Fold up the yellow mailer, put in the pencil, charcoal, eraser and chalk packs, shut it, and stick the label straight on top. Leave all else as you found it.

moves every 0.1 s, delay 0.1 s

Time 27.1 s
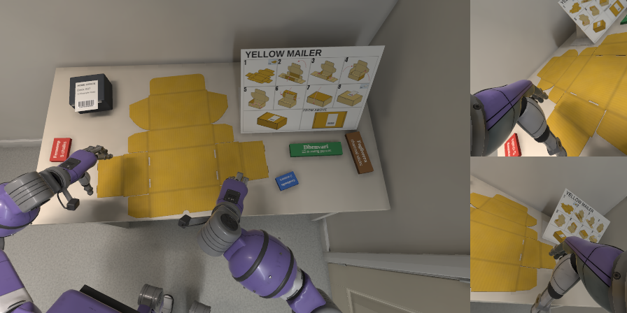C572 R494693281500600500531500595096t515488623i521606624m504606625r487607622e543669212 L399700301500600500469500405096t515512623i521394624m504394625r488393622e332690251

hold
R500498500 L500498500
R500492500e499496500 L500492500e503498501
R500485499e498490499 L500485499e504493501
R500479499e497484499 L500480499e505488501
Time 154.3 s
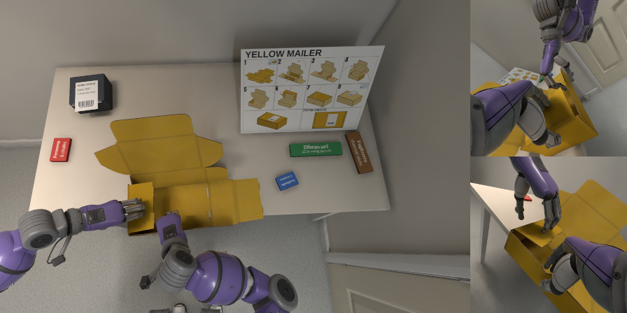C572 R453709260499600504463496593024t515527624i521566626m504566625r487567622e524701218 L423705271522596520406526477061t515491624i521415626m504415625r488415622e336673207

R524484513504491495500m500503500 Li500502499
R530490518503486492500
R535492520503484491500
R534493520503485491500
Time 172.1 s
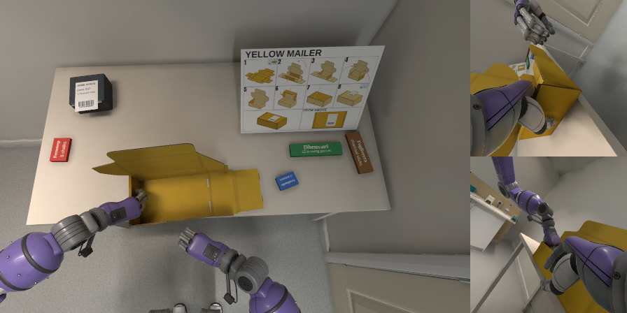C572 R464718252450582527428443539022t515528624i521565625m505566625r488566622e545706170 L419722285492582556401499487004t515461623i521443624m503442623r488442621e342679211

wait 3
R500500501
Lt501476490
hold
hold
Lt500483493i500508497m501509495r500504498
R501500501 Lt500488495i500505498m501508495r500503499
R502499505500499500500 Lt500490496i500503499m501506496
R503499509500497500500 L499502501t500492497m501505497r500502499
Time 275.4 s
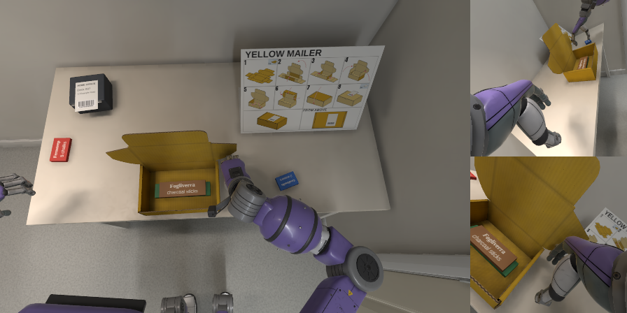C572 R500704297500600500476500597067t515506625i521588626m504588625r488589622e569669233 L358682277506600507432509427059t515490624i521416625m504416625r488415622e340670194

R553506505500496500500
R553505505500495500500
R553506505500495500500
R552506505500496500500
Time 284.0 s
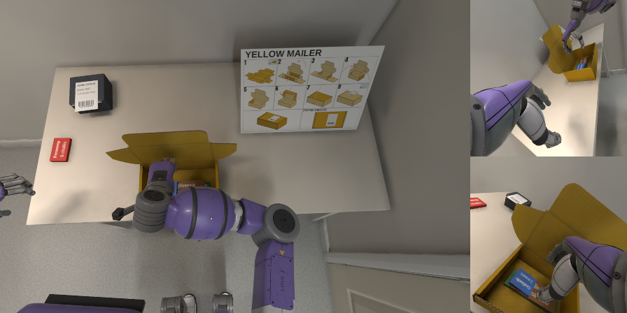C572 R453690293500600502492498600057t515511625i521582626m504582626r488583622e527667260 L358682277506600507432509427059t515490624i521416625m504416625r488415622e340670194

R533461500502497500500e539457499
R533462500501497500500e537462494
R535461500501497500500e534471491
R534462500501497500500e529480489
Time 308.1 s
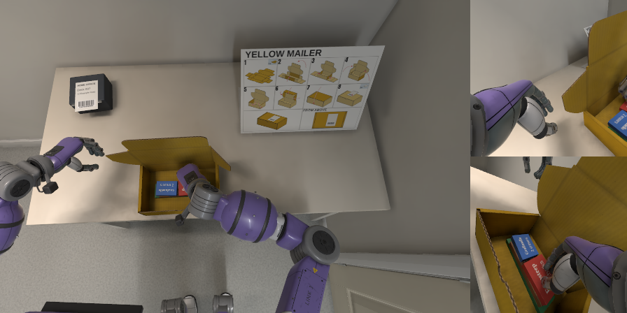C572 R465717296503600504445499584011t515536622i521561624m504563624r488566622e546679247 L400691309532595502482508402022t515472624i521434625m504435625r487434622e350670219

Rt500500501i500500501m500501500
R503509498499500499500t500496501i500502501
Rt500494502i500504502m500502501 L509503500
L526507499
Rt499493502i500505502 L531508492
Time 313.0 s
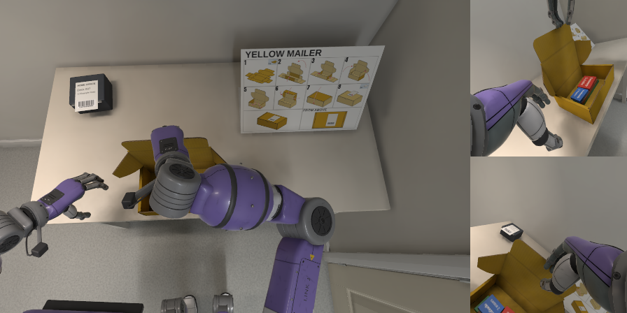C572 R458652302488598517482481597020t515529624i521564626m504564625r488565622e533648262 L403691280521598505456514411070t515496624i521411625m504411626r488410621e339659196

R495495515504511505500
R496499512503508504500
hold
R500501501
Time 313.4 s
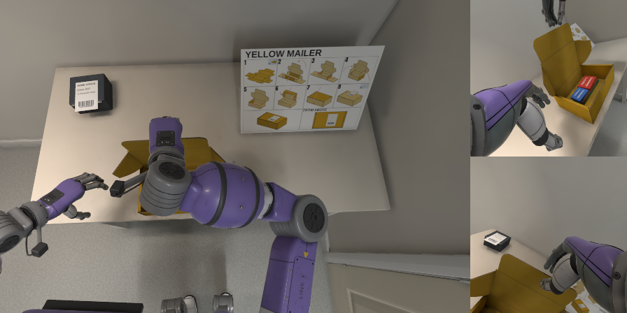C572 R457651307485596522495477597020t515530624i521564626m504564625r488565622e531649263 L403691280521598505456514411070t515496624i521411625m504411626r488410621e339659196

hold
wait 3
R501500499 L500500499
hold
R500500499
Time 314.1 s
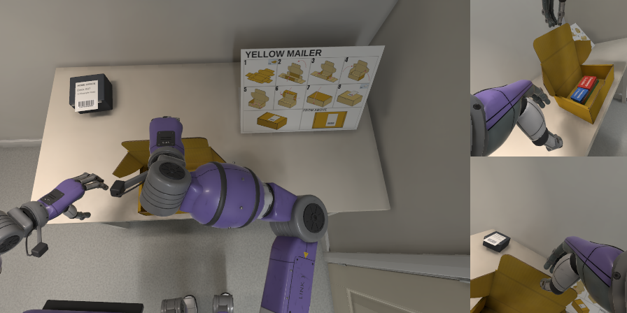C572 R457651307485596523495476597020t515530624i521564626m504564625r488565622e531649263 L403691279521598505456514411070t515496624i521411625m504411626r488410621e338658196

hold
hold
R498510503499500500500
R496521506498500500500
R495528507
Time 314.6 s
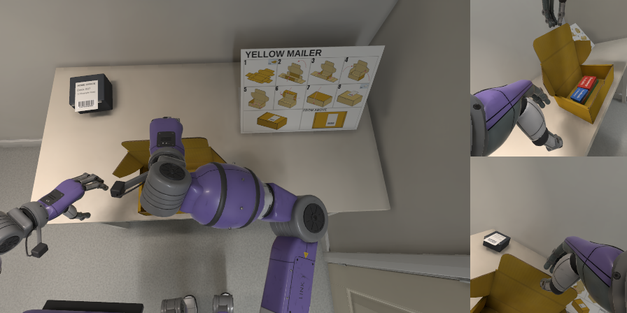C572 R457654307485596522495477597020t515530624i521564626m504564625r488565622e531651263 L403691279521598505456514411070t515496624i521411625m504411626r488410621e338658195

R496526506
R498516503e501505499
R499505501
hold
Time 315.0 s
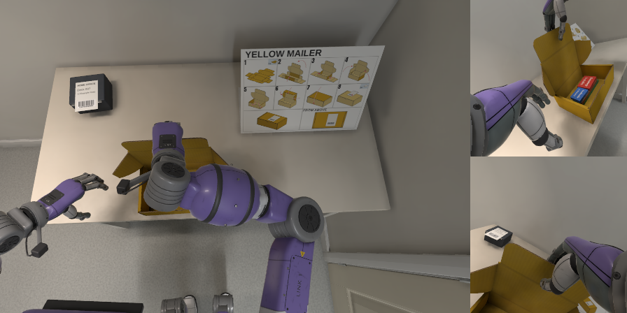C572 R455662309485597521495478597020t515530624i521564626m504564625r488565622e531654262 L403691279521598505456514411070t515496624i521411625m504411626r488410621e338658196

R500500500t500502500i500495499m500498500r500497500
Rt500504500i500493499m500496500r500494500
Rt500504500
Rt500504500i500496500m500496500r500494500
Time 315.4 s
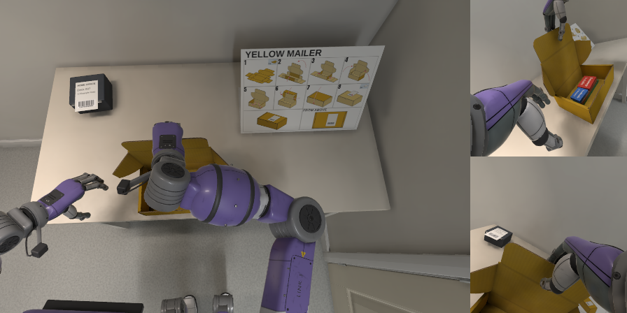C572 R455662309485597521495478597013t515532624i521559625m504561625r488561622e531654262 L403691279521598505456514411070t515496624i521411625m504411626r488410621e338658196

Rt500504500i500496500m500496500r500494500
Rt500504500i500496500m500496500r500494500
Rt500504500i500495500m500496500r500494500
Rt500504500i500495500m500496500
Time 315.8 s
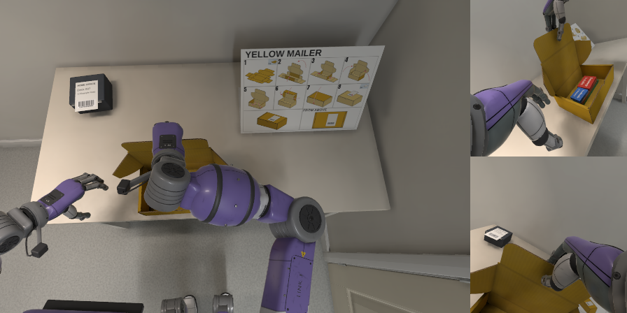C572 R455662309485597521495478597004t515537624i521555625m504557625r488554622e531654262 L403691279521598505456514411070t515496624i521411625m504411626r488410621e338658196

Rt500504500m500496500r500499499
Rt500501500i500499500r500498499
Rt501513495i499493497m500498499r500497499
Rt502525489i499486494m500495497r501496498
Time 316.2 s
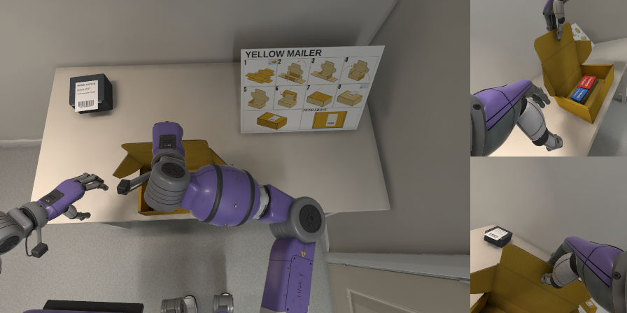C572 R455662309485597521495478597000t515538625i521552626m504553625r487553622e531654262 L403691279521598505456514411070t515496624i521411625m504411626r488410621e338658196

R500501500501500500500t504533483i498481490m501493495r501494497
R500502499507500500500
R500503498513500500500i497480491m501492496
R500505497516500501500
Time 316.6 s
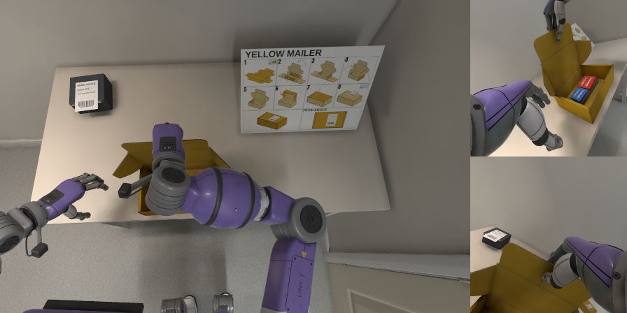C572 R455663309485594530494469595000t516540624i522552625m505553624r487552622e533656261 L403691279521598505456514411070t515496624i521411625m504411626r488410621e338658196

R500508497517500501500i497480490 L500500500
R500511498518500501500t503530485
R500513498517501501500
R500516498516501501500
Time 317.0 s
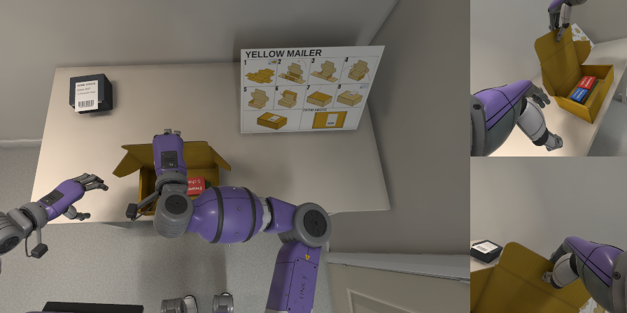C572 R455663308483582554495445583000t515541623i520553626m505553625r487553622e537662259 L403691279521598505456514411070t515496624i521411625m504411626r488410621e338658196

R500518498516501501500e508516492
R500521499516500500500
R500523500515500500500
R500524500515501501500
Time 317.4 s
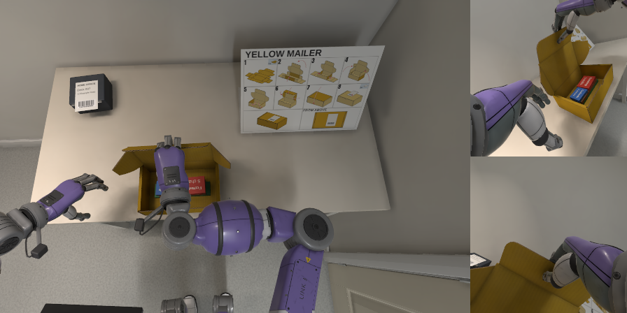C572 R455666308482566573496425567000t515542623i520554626m505554625r487554622e540668256 L403691279521598505456514411070t515496624i521411625m504411626r488410621e338658195

R500523500516501501500
R500521499516500501500t504530484i499479490r501494498
R501519499516500501500e503517491
R501519500516500501500e501514493
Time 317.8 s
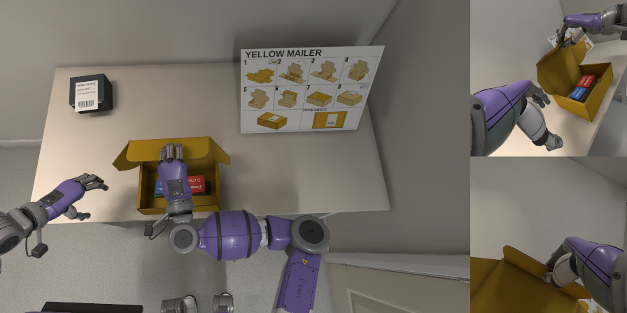C572 R455671307481545587497411546000t515541624i521553626m505554625r487554622e541676252 L403691279521598505456514411070t515496624i521411625m504411626r488410621e338658195

R500519500515500501500
R500519500515500501500
R500516500513500501500
R500507499501500501500
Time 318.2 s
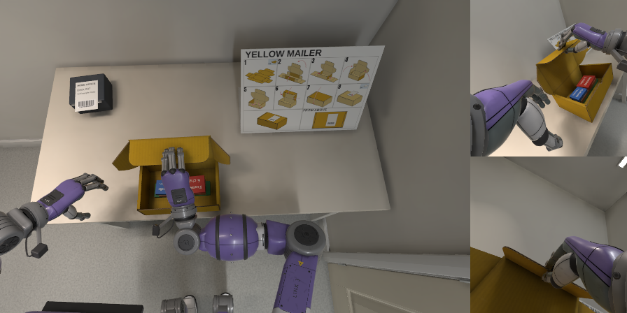C572 R455675307481522596498403523000t515541624i521553626m505554625r487554622e540681249 L403691279521598505456514411070t515496624i521411625m504411626r488410621e338658196

R500495498487500500500
R501489498481500499500e503486506
R501487498480500499500e502483508
R500488499480500499500t504532483i498481491m500492496e499484509
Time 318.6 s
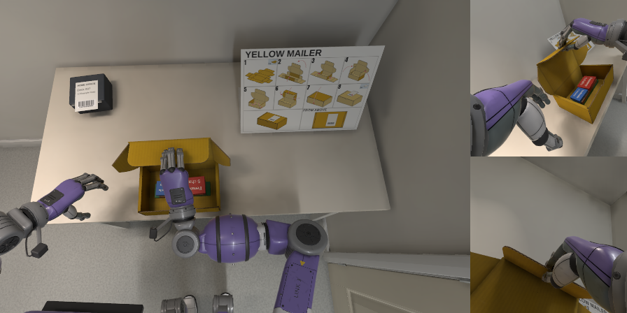C572 R455671305481542589498409542000t515540624i521552625m505553625r487553622e541677251 L403691279521598505456514411070t515496624i521411625m504411626r488410621e338658195

R500488500480500499500e497484509
R500488501481500499500e496483509
R500489500483500499500t503525489i497486494m500494498r501496498
R500493500489500499500t501509497i498495498m500498499r500499499
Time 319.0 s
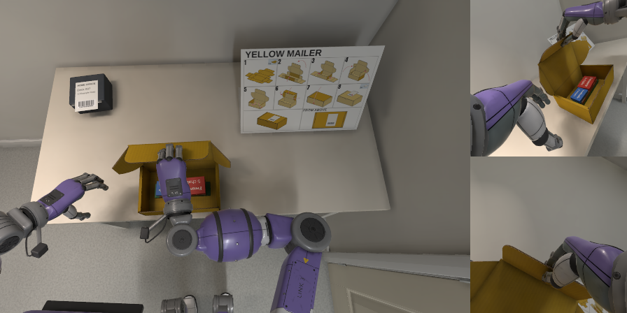C572 R455667305482565574496424565000t516540624i522552626m505553625r487553622e540670255 L403691279521598505456514411070t515496624i521411625m504411626r488410621e338658195

R500497500496500500500t500499500i500501500m500501500r500501500
R500500500t500499500i501501500r500501500
Rt500499500i501502500m500502500r500502500
Rt500498500i501502500m500503500r500503500
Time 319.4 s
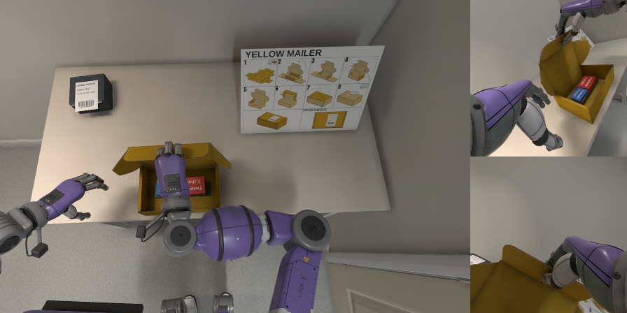C572 R455666305482567572496427568002t515538624i522554626m505555625r487555622e539669255 L403691279521598505456514411070t515496624i521411625m504411626r488410621e338658195

Rt500495500i501508500m500506500r500507500
Rt500492500i500509500m500507501r500508500
Rt500494500i499507500r500507500
hold
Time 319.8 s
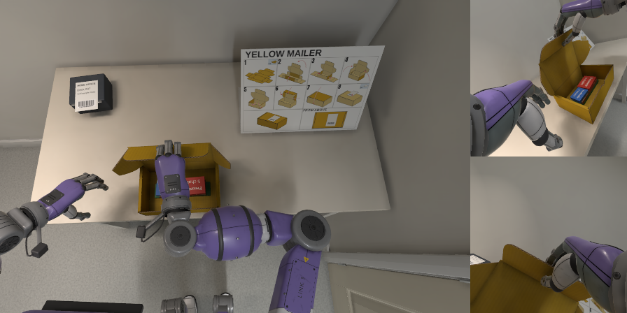C572 R455666305482567572496427568016t515531624i522563626m505562626r487563622e539670255 L403691279521598505456514411070t515496624i521411625m504411626r488410621e338658195

Rr501501500
Rm499501500
R501497498
R504484484
R508473471
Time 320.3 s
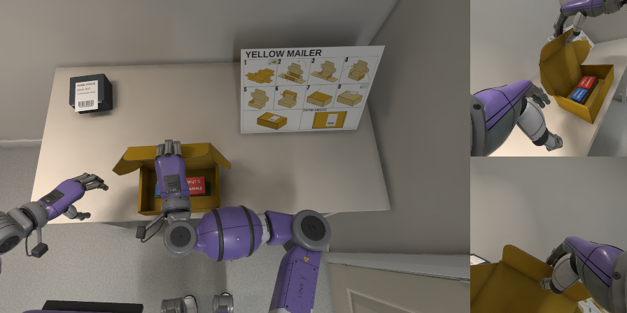C572 R456664302482567572497426568018t515530624i521564626m504563626r488564622e539669256 L403691279521598505456514411070t515496624i521411625m504411626r488410621e338658195

R506480477e500489504
R502492491
hold
R500500500
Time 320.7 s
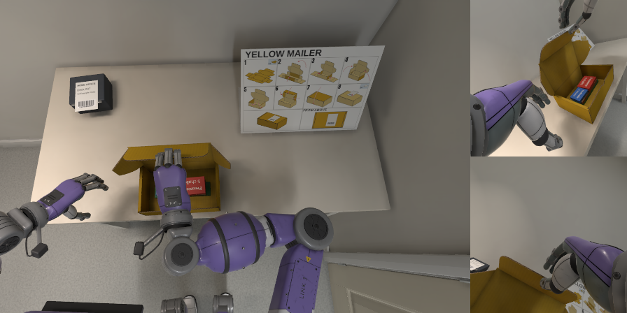C572 R457658296482567572496426568018t515530624i521564626m504563626r488564622e539666257 L403691279521598505456514411070t515496624i521411625m504411626r488410621e338658195

R502500501499499499500t500498500i500502500m500503500r500502500 L501499501501500499500
R511498504494496497500t500492500i500508500m500508500r500508500 L501495507505499496500
R522496508490493494500t500487500i500513500m500513500r500513500 L501492514510497492500
R531494510492489494500t500483500i499516500m500515500r500512500 L502490518513496490500
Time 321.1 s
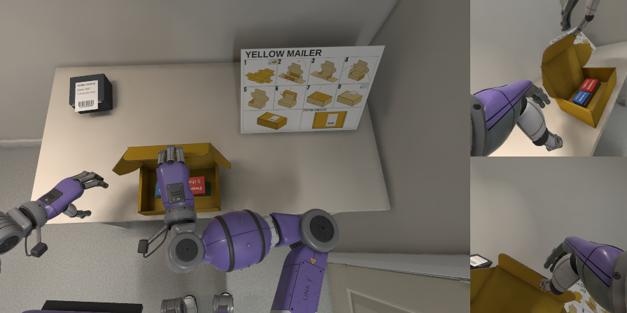C572 R462658298482573566489432573033t515523624i522571626m504571626r488571622e546663255 L403689283527595512458523412070t515496624i521411625m504411626r488410621e338658194

R534495510495486495500t500482500i499517500m500516500r500516500 L502490518514496490500
R536496510496485496500t500486500i500513500m500513500r500513500e553483463 L502490518514496490500
R538498511496485497500r500510499e548481459 L502490518514496490500
R541502512497487500500e545487454 L502490518514496490500
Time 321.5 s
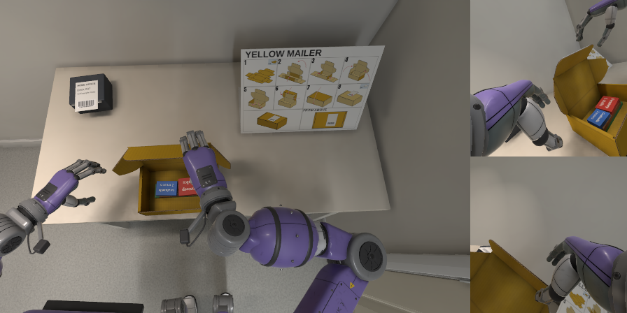C572 R477657302475579556469439573068t515505625i521588626m504588626r488588622e567656240 L405685291539586533469546417070t515496624i521411625m504411626r488410621e338659193

R542508513499490505500e537493453 L502490517513496491500
R543516514501493511500e533497451 L502491518513496490500
R542520514503495515500e525501455 L502491518514496490500
R541524513504497517500 L502491518514496490500
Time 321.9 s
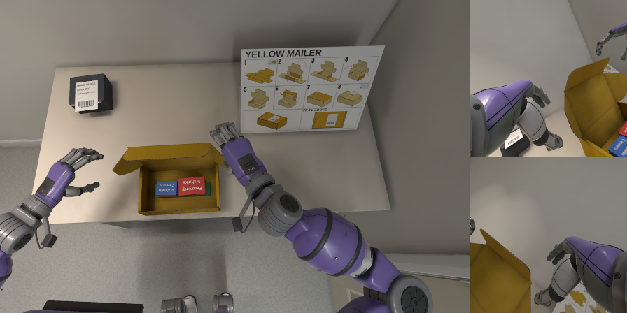C572 R494662307458574553470434569070t515504624i521589626m504589626r488590621e581655220 L406680300549571551482565427070t515496624i521411625m504411626r488410621e340667194

R536525511504497517500 L502492517512496491500
R521533507503497514500 L501495511508498494500
R506537502502498510500
R500526500
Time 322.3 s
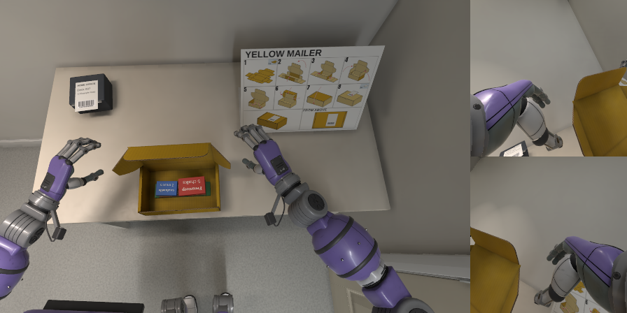C572 R504674310442561554481426564070t515504624i521589626m504589626r488590621e582665211 L407677305553560560490575435070t515496624i521411625m504411626r488410621e344676195

R500510500500500502500
hold
hold
R479501499 L522502502
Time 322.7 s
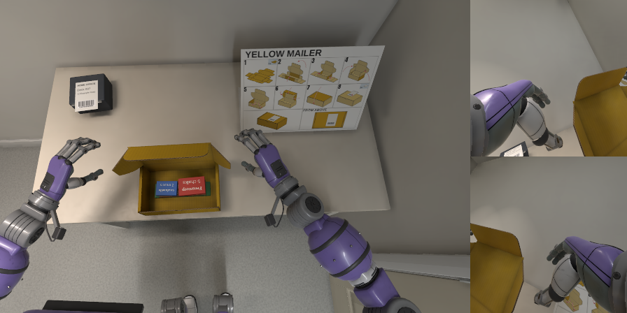C572 R504677310441560554483425564070t515504624i521589626m504589626r488590621e582668210 L407677305553560560490575435070t515496624i521411625m504411626r488410621e344676195

R460501497500500499500e487514520 L542502503499500501500
R458502497499500499500e486513522 L544502503498500501500
R465502496e487510519 L537502500
R471504493e488513513 L529506493502500500500
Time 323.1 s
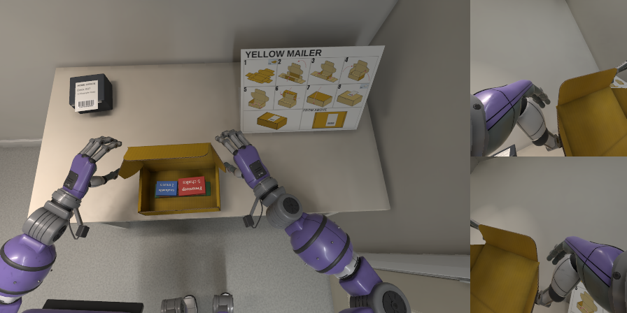C572 R488678309442561554482426565070t515504624i521589626m504589626r488590621e576673218 L423678305552561559489574433070t514496624i521411625m504411626r488410621e357693203

R476505490501499500500e489518505 L521509487506500500500
R485509483507499500500e490529489 L512512481512500501500t502500500
R495512478514500501500e490540471 L506514476517500501500
R500513477517500502500t501501500e484547460 L503515475519500500500
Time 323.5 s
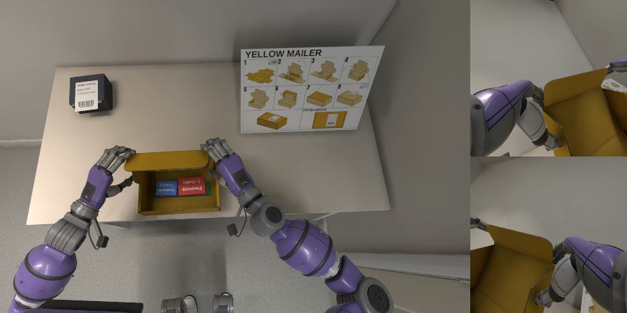C572 R481681303441555559482420557070t514504624i521589626m504589626r488590621e572684214 L429682298551552568488583446070t514495624i521409625m504411626r488410621e363702193

R501514478517500502500 L503517476519500500500
R501515479517500502500t502501500 L503519477518500500500t503501500i500503500
R501516479517501502500 L502521476516500501500t503501501
R502517479515501501500 L501519476507501506500t504501501i500505501
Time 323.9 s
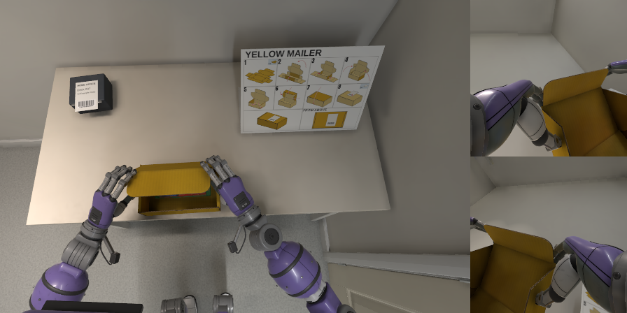C572 R482686294440538571484408535071t514504624i521589626m504589626r488590621e558705194 L430688288551532580488595470072t514496624i521407625m504409626r488410621e368707179

R503518479511500499500 L499515478498502511500i500506501
R504515480503499494500t503502501 L498511481491503513500t502499500i500505500m500501499r500501500
R505511481496498489500 L498510483487503512500t500490500i500507500m500502499r500504500
R505508484491497487500t503501500 L498509485485503511500t500480499i500512500m500505499
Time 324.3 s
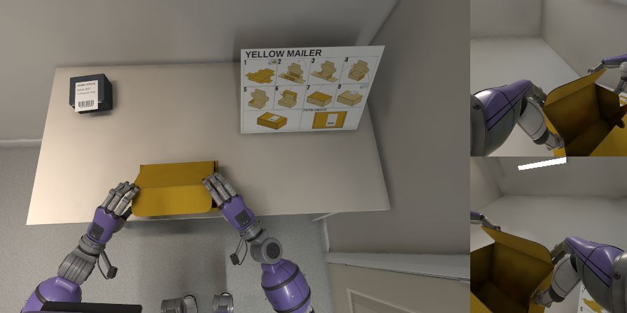C572 R483692285442538573476407529070t515504625i521589626m504589626r488590621e556707182 L429693279547547575472588462070t516495625i521409625m504411625r488412621e359699173

R504507485489497487500 L498508486485503511500t500480499i500513501m500505500
R503506487488497488500 L498505492490502507500t499508500i500500501m500499501r500497500
R503506489488498490500t499499500 Li500496500
R503504493492499493500 Li500495499
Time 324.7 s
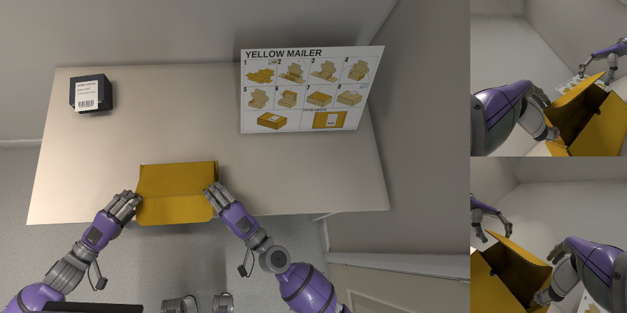C572 R485695279448559562459419543069t517505624i521589626m504589626r488590621e576686191 L428696275544561566462579452063t515490625i521411626m504412626r488411621e352691174

Rt498499500
L500500500
hold
R501498502t500497500i499502500m500504500r500504500 L498498501t500499500i500504501m500503500r500503500
R506484512t500493500i499506499m500508499r500507500 L487488508t500494500i500510501m500508500r500509500
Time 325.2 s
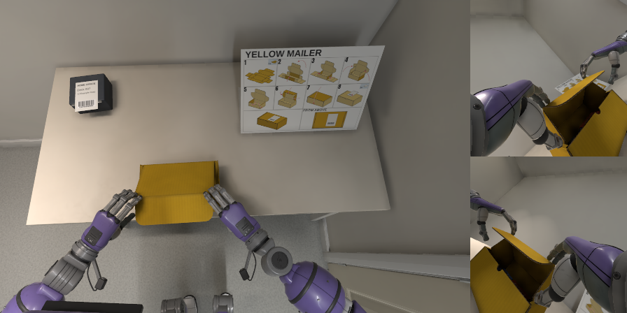C572 R485696278450562560457421544071t515504624i521590626m504589626r488590621e579682193 L428696275544561566462579451070t515495625i521409625m504411626r488411621e352691174

R510471521499500499500i499507499 L478480515499500501500t500490499i500501500m500512499r500512500
R506473521496500497500i500504500 L481484516497502503500t500490500m500512500r500512500
R502482515493501496500 L489492513495504505500t500490500m500512500r500512500
R502486512491501495500 L493496510494505507500t500490500m500512500r500512500
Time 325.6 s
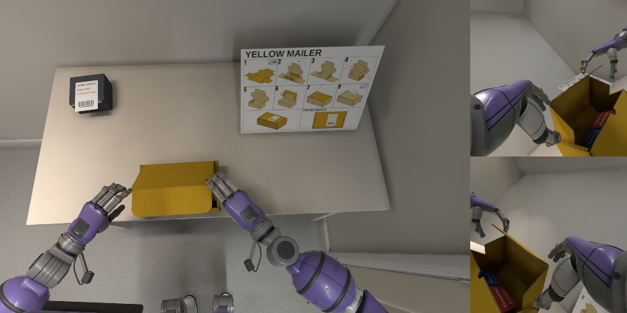C572 R488686286451565558455424547085t515497624i520597625m504597625r488596621e583668204 L421690281543564563459576450053t515486625i521411625m504424625r488424621e343677181

R502488510492502494500 L495498508495505507500t500490500m500506500r500505500
R501490508494503495500 L496500507496504506500i500501500
R499493505494502496500 L496500506496503505500t501493498i500509500m500503499r500497500
R498493505494502496500 L497501506495503505500t502482495i499517500m500508498r500499500
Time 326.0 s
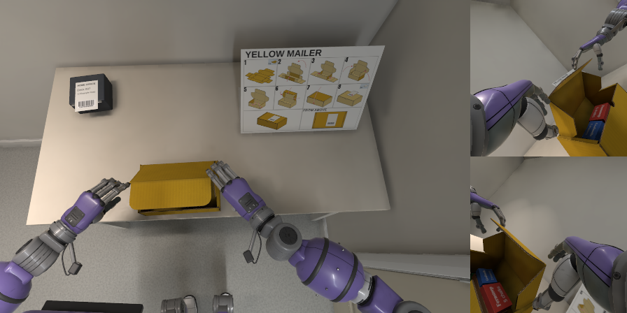C572 R489682289458575551452434557085t515497624i521597626m504597625r488596621e584659210 L419690284541573556449568448039t515475625i521411625m504432625r488431621e339662189

R498493506495502495500 L497501506496503505500t503472490i499523498m501511497
R498493506494502495500 L495501507496503505500t499505502i500501500m500499501r500502500
R498492507493502495500 L496501508495503506500t498512504i500498500r500504500
R498491508492503495500e494492518 L495501510494503507500i501501501
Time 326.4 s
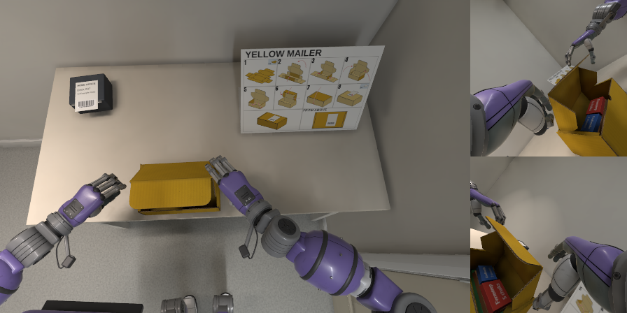C572 R488680291465582545449443564085t515497624i521597626m504597625r488596621e582657216 L417690286537579549442561446014t516462621i521427625m504439624r488431621e338653195

R498491509492503494500 L497502509493505507500i500508500
R497489511490503493500 L496502511492507509500t501496500i500501500m500501500
R494486512487503491500 L495502514491508511500t502484495i500505498m500504498
R490486511485504490500 L496502516490508512500t500501500i500504500m500499500
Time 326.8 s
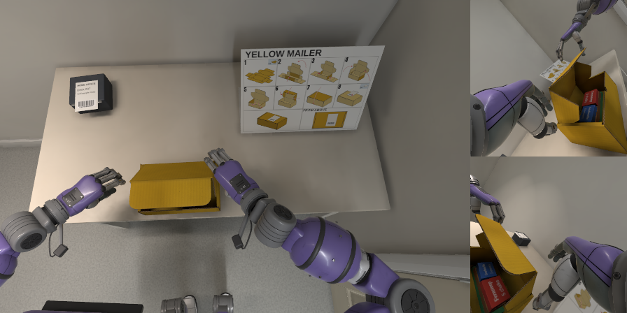C572 R488676295475591534447458574085t515497624i521597626m504597625r488596621e577654227 L415692291530588537430547446021t515469624i521430625m504436625r488434621e339653203

R486487507486506490500 L496503517490508512500m500498500
R480490501488509493500 L496504518490508513500
R475492496491514495500 L498505519490508513500
R471493491492517496500 L500507522492510510500
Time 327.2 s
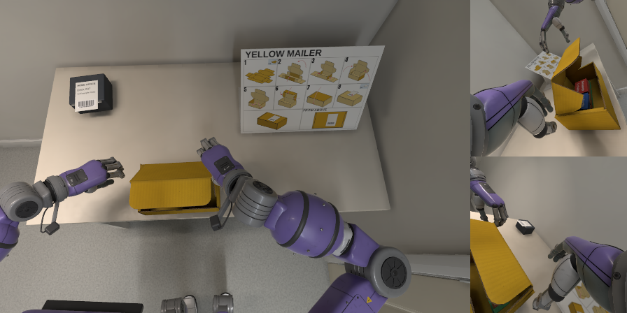C572 R481671297489598517452480585085t515497624i521597626m504597625r488596621e564651244 L413694297517596521417525450021t515471624i521434625m504435625r488434621e345654217

R467494488493517497500e458487534 L502509525495512507500
R465496487493516497500e455485531 L507512531499514503500
R466496487493516496500 L513516537502517500500
R478498492495510497500 L515520540503518499500
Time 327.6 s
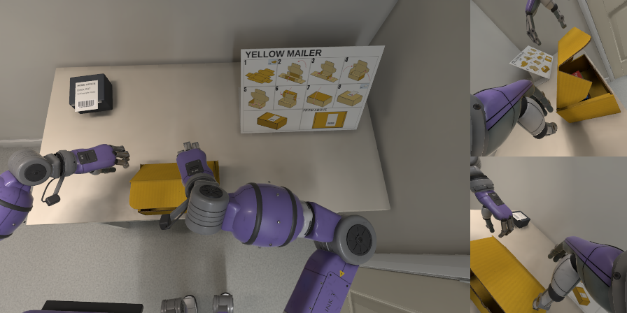C572 R467669291497600508474491596085t515497624i521597626m504597625r488596621e545645257 L415698309512598512407516466022t515471624i521435625m504434625r488434621e357657233

R491500497 L515519539503517500500
L511512525502510500500
hold
R500499499501500500500
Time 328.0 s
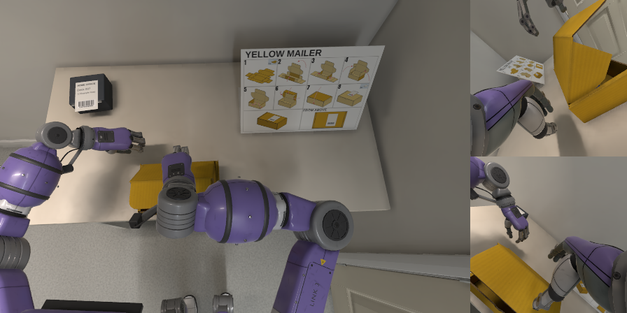C572 R464669290499600505480495598085t515497624i521597626m504597625r488596621e542644259 L421704322516598512403518486022t515471624i521435625m504434625r488434621e371660245

hold
hold
hold
hold
